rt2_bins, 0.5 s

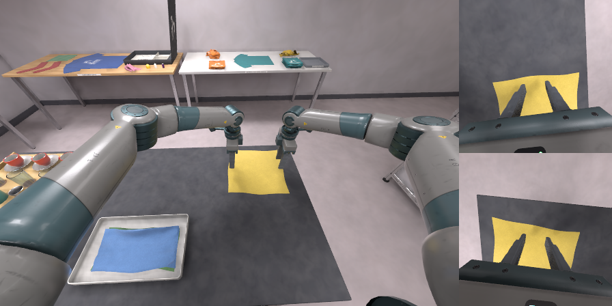R 674 -280 59, 0 0 -100, -100 6 0, 52. L 689 -44 59, 0 0 -100, 100 -6 0, 52. Base. Camera 136 -5 682, 70 -3 -71, -5 -100 0

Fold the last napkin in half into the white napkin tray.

0 129 128 127 128 128 128 151 129 128 127 128 128 128 151 128 128 128
